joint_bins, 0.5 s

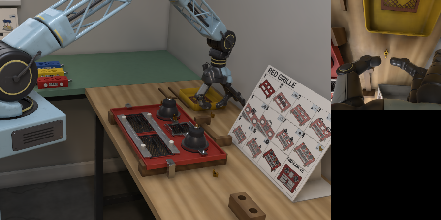R joints -2 58 0 71 0 51 18, 890 31 12, 0 0 -100, 96 -28 0, 21, tips 0 -23 158, 30 124 157, 0 21 161, -30 125 157. Torso joints 489. Camera -332 -1118 728, 59 70 -41, 78 -62 6

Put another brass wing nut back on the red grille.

127 135 126 126 129 123 133 35 128 128 128 128 128 128 128 128 128 128 128 128 128
